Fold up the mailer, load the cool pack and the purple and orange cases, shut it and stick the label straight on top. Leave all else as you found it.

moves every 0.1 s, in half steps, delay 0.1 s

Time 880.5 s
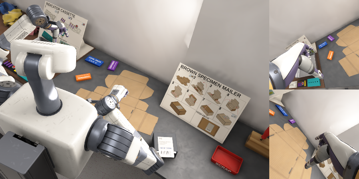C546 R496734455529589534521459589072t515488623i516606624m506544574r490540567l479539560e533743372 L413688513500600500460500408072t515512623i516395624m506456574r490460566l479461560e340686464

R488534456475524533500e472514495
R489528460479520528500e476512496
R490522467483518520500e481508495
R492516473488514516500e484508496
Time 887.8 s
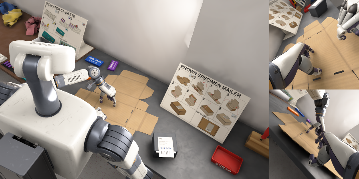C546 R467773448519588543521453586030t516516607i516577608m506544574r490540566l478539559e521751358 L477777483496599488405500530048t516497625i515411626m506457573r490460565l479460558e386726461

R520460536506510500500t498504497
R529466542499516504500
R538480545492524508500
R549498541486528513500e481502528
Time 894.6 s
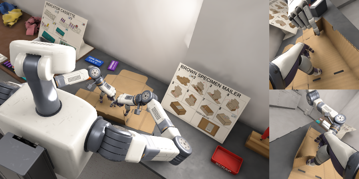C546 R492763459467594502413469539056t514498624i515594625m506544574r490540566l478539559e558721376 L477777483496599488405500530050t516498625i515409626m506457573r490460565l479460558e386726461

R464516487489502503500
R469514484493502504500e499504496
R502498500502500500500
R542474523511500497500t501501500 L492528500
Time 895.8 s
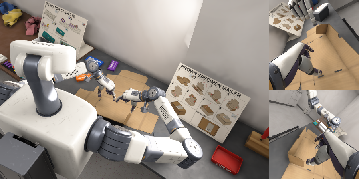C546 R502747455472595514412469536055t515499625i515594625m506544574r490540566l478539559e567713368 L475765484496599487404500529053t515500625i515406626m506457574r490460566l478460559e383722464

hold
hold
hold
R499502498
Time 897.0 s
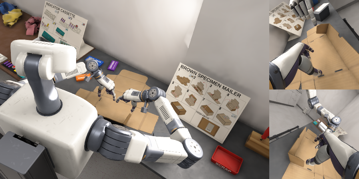C546 R504748457473596513413470540054t515499625i515593625m506544574r490540566l478539559e567712368 L474765486497599488403501525054t515501625i515406626m506457574r490460566l478460559e381722464

R574528576487546484500t500511486i501489484e500484533 L434490582516456485500t500489486i501512483
R574532574490546483500t500510485i500498492 L448502576519464488500t501490485i501506490
R572540567494542482500t500505491i501497495 L461518566522474493500t501495491i501503493
R559548552502528482500t500503497i500499500 L476538554527484499500t500497497i500500501
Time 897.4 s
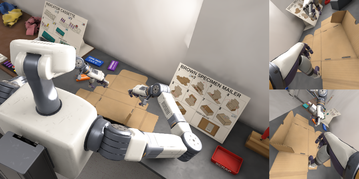C546 R519754472488599510428484567033t516513612i516578610m506544574r490540566l478539559e566710374 L461763503509600500400509497033t515487612i516422610m506457574r490460566l478460559e366721460

R546552538509516482500t500507499i501492498m500500498r500501498l501500498 L486550548529492501500t500493499i501506499m500500498r500500499l501500499
R534560527514510479500t500503500i500498499m500499500r500500499l501500500 L492558541531496501500t500497500i500503499m500499500r499500500l501500500
R532564522516506479500t501508498i501493497m500500498r500500498l500500498 L492554539531496501500t500492498i501508496m500500498r500499498l500500498
R532566520517504480500t501498499i500503500m500500501r500500501l500500501 L494536523t500502498i500498499m500500501r500500501l500500501
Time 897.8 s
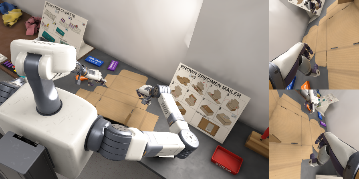C546 R530765480501599515437489577025t516519608i516574608m506544573r490540565l479539558e564712377 L458772514509598519401510491025t516481608i516426608m506456573r490460565l479460559e364724457

R529562517516502479500 L498514510508500502500
R518542511512500486500 Lt500504500m500500502
L500500500
hold
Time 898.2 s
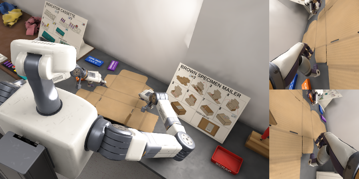C546 R535776484514596524437490577027t517518607i516576608m506544574r490540566l479539559e561717377 L457776517507596528401510491027t516482606i516424607m506456574r490460566l479461560e364725456

hold
hold
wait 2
R501500502 L500500502
hold
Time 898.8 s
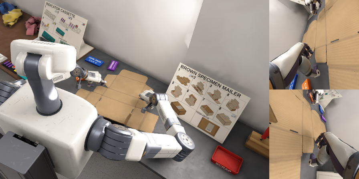C546 R536776484514596525437489577028t517517607i516577608m506544574r490540566l479539559e561717377 L457776517507596528401510491027t516482607i516424607m506456574r490460566l479461560e364725456

hold
hold
R500524502 L503528497500498498500
R497546503500500498500 L508550494
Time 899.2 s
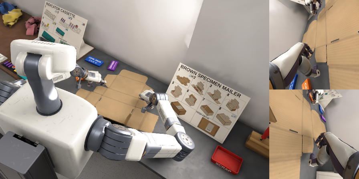C546 R536777485514596525437489577028t517517607i516577608m506544574r490540566l479539559e561717377 L457776518507596528401510491027t516482607i516424607m506456574r490460566l479461560e364725456

R488542505 L513544491
R484516508502500500500 L518516494502500499500
R489504503510500509500t499500500 L510504494501500486500
R496496501522500520500 L503498497503500472500
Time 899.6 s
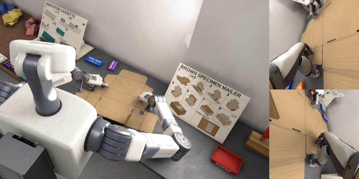C546 R534781486515595526437489576028t515517607i516577608m506544574r490540566l479539559e559719379 L459782516508595529401512490028t514483607i516424607m506456574r490460566l479461560e367728454

R500492498529500526500 L500492498503500464500
R502488499527500523500t502501500 L498492500503500464500
R502494499514500512500t503501499e502504484 L498496501501500482500
R504500501497500497500 L497500503499500504500t503499499
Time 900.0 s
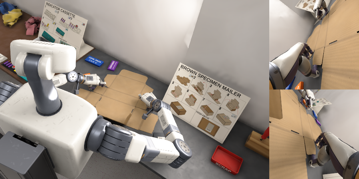C546 R534780486501591541440468573029t514517607i516577608m506544574r490540566l479539559e559722372 L459780516529591530406533490028t514483607i516424607m506456574r490460566l479461560e362730450

R506502501488500489500t503501499 L497504503498500516500
R506506500484500488500t502501499 L497506503499500520500t503499499
R502512499479500484500 L498512501498500524500
R498516501478500482500t499500500 L502518500497500528500
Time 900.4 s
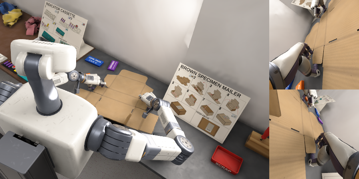C546 R535781485507594534438478575027t517518606i516577608m506544574r490540566l479539559e561719374 L458781517519594530403522491026t517482606i516424607m506456574r490460566l479461560e362728452

R490514506483500485500 L509516498497498520500t501501500
R486510507493500494500t499498501 L514512495
R488500505507500506500 L512502495500500490500t501502500e495502497
R495492503519500515500 L507494496501500478500
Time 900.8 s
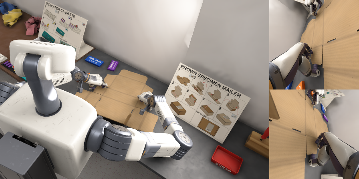C546 R534782486515596526436489576028t515517607i516577608m506544574r490540566l479539559e560717379 L459782516508595529401511489027t516482606i516424607m506456574r490460566l479461560e366727455

R498486500524500520500t502500500 L503488497503500470500t502501500
R498482500526500521500 L503484497504500468500
R496478499526500521500t503502499 L501480496504500468500
R496478499524500520500 L501478496502500468500
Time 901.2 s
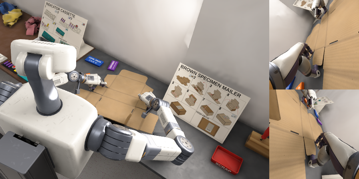C546 R534779486503592539439470573030t515515607i516577608m506544574r490540566l479539559e561719374 L460779516526592530405530490029t516484607i516424607m506456575r490460566l479461560e362728452

R496472501522500520500 L505472497503500470500t502499499
R491466504520502517500 L507466496502500474500t502498499
R486460507519502515500t502502499 L514460493501500478500t501498499
R477458509514500512500 L521458491501500482500t501498499
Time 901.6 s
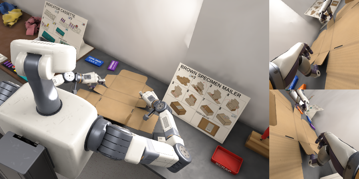C546 R533773486492585552444453568029t516516607i516577608m506544574r490540566l479539559e558724368 L460773516542585532412547491028t516484607i516424607m506456574r490460566l479461560e359730448

R466460514500496508500e513480516 L534458486494504492500
R456464520486492507500t503502499 L545464485484508504500
R453486523474490506500t503501499 L553484485476510515500
R451506525466488506500 L554506483472510522500
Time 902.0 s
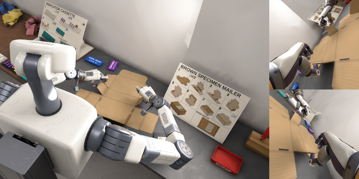C546 R526765489486586549443453568026t517519606i516577608m506544574r490540566l479539559e560721370 L467765513545586525413548492026t517482606i516424607m506456574r490460566l479461560e360729450

R451520525464490503500t501499500 L554520481473510524500
R451524525467492502500t500499500 L552524480476510523500
R453534521475494500500t500498501 L548534481482506516500
R458542518487496501500t499498500 L541542484t500501500
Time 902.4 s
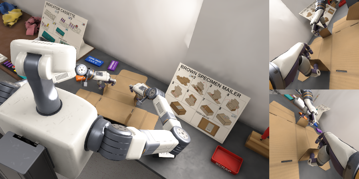C546 R516769493481595526440468573026t518519606i516577608m506544574r490540566l479539559e558717384 L477769508532595506406532491027t517482606i516424607m506456574r490460566l479461560e371726458

R468546513498498501500 L530550489498500500500
R478542507503500505500t499499500 L520542493500500494500t499501500
R491526504505502503500t499499500 L511526497
R498512501t499499500
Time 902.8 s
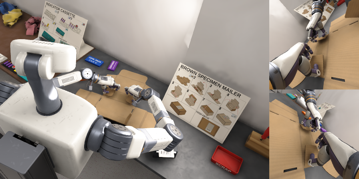C546 R510778495479595524439468573027t517518606i516577608m506544574r490540566l479539559e552720390 L483778506532595503406532490027t517482606i516424607m506456575r490460566l479461560e379728458

Rt499499500 Lt499501500
hold
Rt499499500
R502488500498500500500e511486505 L498488501501500502500
R504464499495500497500 L495464503500500506500e485478519
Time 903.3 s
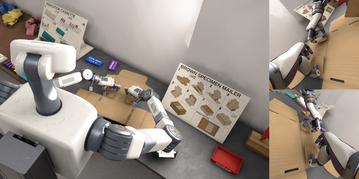C546 R510778495480595525440468573028t516517606i516577608m506544574r490540566l479539559e551722389 L483778506533595503406533490027t516483606i516424607m506456575r490460566l479461560e380729457

R514446495 L486446507501500502500e474472520
R528444488504500501500 L472444512501500494500
R540450481510500500500 L460452513506498493500
R544454480510502492500t501501500 L455456515511496499500
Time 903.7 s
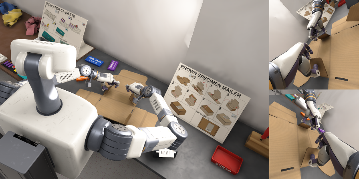C546 R513770494481595524440469573029t516517607i516577608m506544574r490540566l479539559e556716388 L480770507532595504406532490028t516483606i516424607m506456575r490460566l479461560e375725460

R544454482506506483500 L458454518515494508500
R536450486501506478500 L463450517517494515500
R527458490501506482500 L472458512515496514500
R514476495500502490500 L486476505508498508500
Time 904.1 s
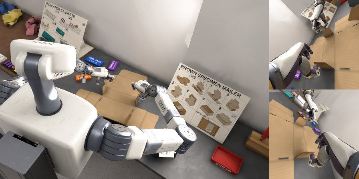C546 R521760491490595529439471574028t516518607i516577608m506544574r490540566l479539559e564710382 L472760511528595514405530490028t516483606i516424607m506456575r490460566l479461560e366720461

R505496497499500496500 L498494501
hold
L500502502
R493498496498498501500t499495504i499505505 L496500493t500504504i499494506
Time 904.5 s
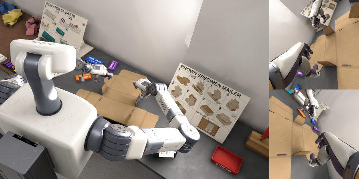C546 R523757490496595529438474574028t516518607i516577608m506544574r490540566l479539559e565707382 L470757512524595518404526490028t516483606i516424607m506456575r490460566l479461560e364719462

R461490476485484500500t499491512i498514516 L482496458499498498500t500509512i499485517
R427482455471468499500t499485516i499513516 L467494419497498495500t500515517i499486517
R405478441462460497500t498487513 L456494396498498493500t497513513
R402478440459458498500t502491506i501504503e486474554 L453494391496496493500t502508506i500496502
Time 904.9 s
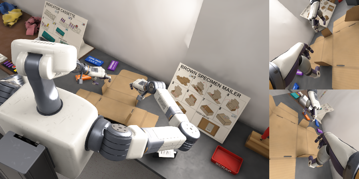C546 R517756485493598520431481570043t516509618i514590622m506544574r490540566l479539559e565706384 L467757504525595517405528489044t516492618i515410623m506456575r490460566l479461560e358719458

R411490445463462499500t502496502i500503501 L455494392496496493500t501502501
R425506452467466500500t500499500 L457494392496498493500t502502500i500498500
R449536466477478500500t499499500 L457494390496498493500
R473562483490488500500t498499500 L456496394495496495500t498502500
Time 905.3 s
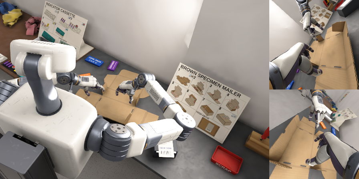C546 R499754473493600493415498552054t517500624i515594625m506544574r490540566l479539559e561703394 L458756482530594516406532486053t516499624i515406625m506456575r490460566l479461560e343719447

R491582494496496499500 L463506408497498495500
R499588498 L470520431497498495500t499500500
R500584500 L483542461
R500572502 L493560488
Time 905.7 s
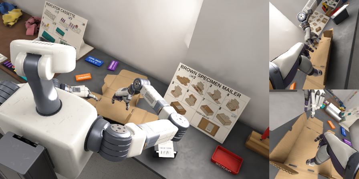C546 R495768471494599488412500547055t515499624i515594625m506544574r490540566l479539559e557709396 L451756464533593515408536483055t515501624i515406625m506456575r490460566l479461560e332717436

R500556502e485518502 L498570501
R502542500 L499568504
R505532497t499502500 L500546502
Rt498503500
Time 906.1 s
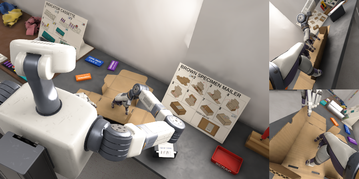C546 R495778471493599489412500548057t516497624i516594625m506544574r490540566l479539559e554713396 L449769462534593515408536483055t515501624i515406625m506456575r490460566l479461560e332720432

R505532497t499504500
hold
Rt498505501i499501500
Rt498506501
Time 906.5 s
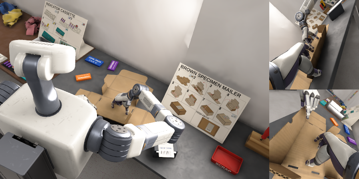C546 R495778471494599489412500548057t516497624i516594625m506544574r490540566l479539559e554713396 L449771462534593515408536483055t515501624i515406625m506456575r490460566l479461560e333721432

Rt497506501i499501500 L500502506
Rt497507501 L501502511
hold
Rt497508501
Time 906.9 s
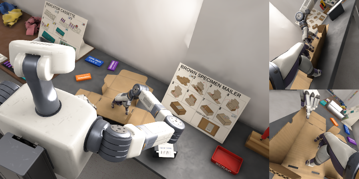C546 R495778471494599489412500548057t516497624i516594625m506544574r490540566l479539559e554713396 L449771462534593515408536483055t515501624i515406625m506456575r490460566l479461560e333720432

Ri498502500
Rt496509501
hold
Rt496509501 L504500509500506502500
Rt496510501 L503494519499520504500e504466550
L503486530499534504500e509442579
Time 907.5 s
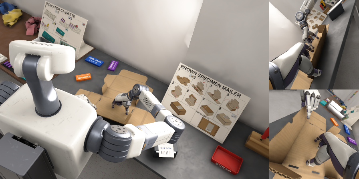C546 R495778471494599489412500548057t516498624i515594626m506544574r490540566l479539559e554713396 L449771462534593514408536484055t515501624i515406625m506456575r490460566l479461560e333720434

Rt497508501i499502499 L506484533497540505500e516440582
Rt499508501i500497500r500500499 L509484529497542505500e527458566
Rt499512501i500492501m500500497r500500497l500500498 L518484525495546505500
Ri500490501l501500497 L527480523493548504500
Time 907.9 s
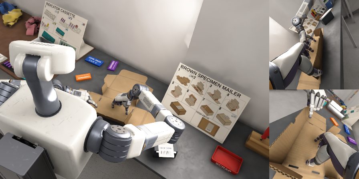C546 R495778471494599489412500548057t516497624i515594625m506544574r490540566l479539559e554713396 L450768467533594506406532507055t516501624i515406625m506456575r490460566l479461560e336710448

Rt499510501i500493501m500500497r500500497 L543476519493544504500
Rt499509501i500495501m500500497r500500497l501501498 L555476518491534504500
Rt499508501i500497501m500500497r500500497l500500498 L565482512488522505500t498498501
Rt499507501r500501498l500501498 L567490502486510507500
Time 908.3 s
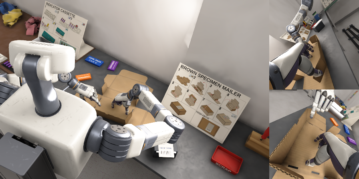C546 R495778471494599489412500548057t516496624i516593626m506544570r490540562l479540556e554713396 L457763469530595492411531533057t516503624i515406625m506456575r490460566l479461560e347712456

Rl500500499 L567500488482502508500t498496501
Rt498510501i499494500 L561510478477500509500
Rt499513501i500491500m500501498r500501498l500500499 L547516470479500509500t499495500
Rt499514501m500500497l500501498 L533520467484500508500
